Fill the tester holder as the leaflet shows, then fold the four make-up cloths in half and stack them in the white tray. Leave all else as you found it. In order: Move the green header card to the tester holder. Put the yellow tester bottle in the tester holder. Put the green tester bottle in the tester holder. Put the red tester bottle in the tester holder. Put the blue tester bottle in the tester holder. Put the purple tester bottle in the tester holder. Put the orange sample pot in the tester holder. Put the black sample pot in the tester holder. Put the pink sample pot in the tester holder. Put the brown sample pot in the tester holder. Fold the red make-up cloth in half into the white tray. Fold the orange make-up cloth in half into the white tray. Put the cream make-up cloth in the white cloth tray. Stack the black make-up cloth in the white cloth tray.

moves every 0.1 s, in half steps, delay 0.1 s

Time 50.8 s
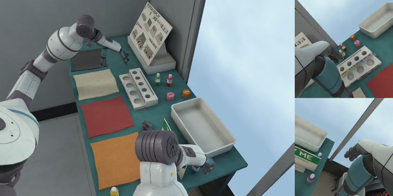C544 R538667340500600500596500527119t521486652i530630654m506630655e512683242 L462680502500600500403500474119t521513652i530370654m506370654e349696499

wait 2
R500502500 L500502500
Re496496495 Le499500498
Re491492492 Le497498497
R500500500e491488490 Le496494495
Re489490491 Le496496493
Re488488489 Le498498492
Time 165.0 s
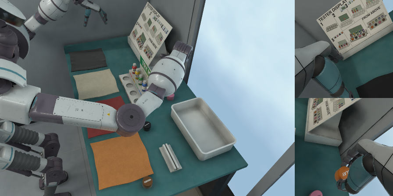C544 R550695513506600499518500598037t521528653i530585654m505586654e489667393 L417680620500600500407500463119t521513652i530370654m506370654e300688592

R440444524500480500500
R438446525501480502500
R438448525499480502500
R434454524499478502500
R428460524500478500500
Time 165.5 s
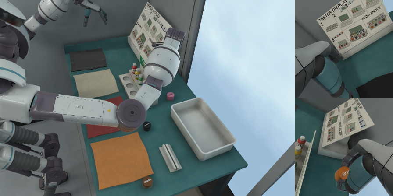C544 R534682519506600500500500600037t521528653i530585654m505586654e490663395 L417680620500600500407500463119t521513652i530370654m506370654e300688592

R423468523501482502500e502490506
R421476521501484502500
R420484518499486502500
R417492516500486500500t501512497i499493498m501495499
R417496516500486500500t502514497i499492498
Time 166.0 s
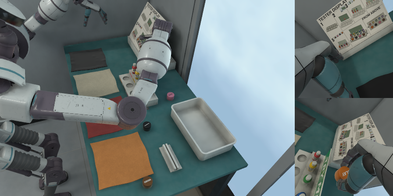C544 R513676524506600501485500599037t521528653i530585654m505586654e490663397 L417680620500600500407500463119t521513652i530370654m506370654e300688592

R415500517501486502500t501512498i499493499
R415500515501488502500t501514497i500492498
R415500515501488502500t501512498i500493499e498504509
R417500514498486501500t501511498m500496499
R417502516498484501500t501512498m500495499
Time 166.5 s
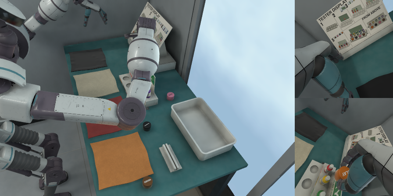C544 R492676527507600502474500596037t522528653i530586655m506586655e489665399 L417680620500600500407500463119t521513652i530370654m506370654e300688592

R418514518501484502500t501511498m500496499
R424526516501484502500t501510499i500494499
R438546516t501511498i500493498
R453560516t501510498i500494498
R471576515501498502500
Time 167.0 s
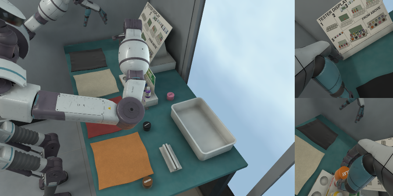C544 R474685532506600502464500593037t522528653i530585654m506586655e487671403 L417680620500600500407500463119t521513652i530370654m506370654e300688592

R487582512e489540497
R495584512
R499584511t500511498
R499584511t500510498i499494499
R501584510
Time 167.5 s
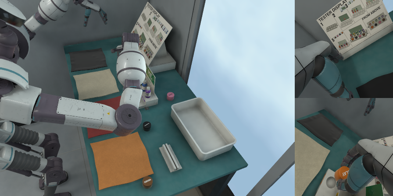C544 R472706535505600502464500593037t522528653i530586654m506586655e484682402 L417680620500600500407500463119t521513652i530370654m506370654e300688592

R503578510t501511498i499493499m500495499
R506568507t501513497i500492498m500495498
R507554504t501511498i500493499
R507540502t500510498i500494499m500496499e494510495
R504520501e499500498
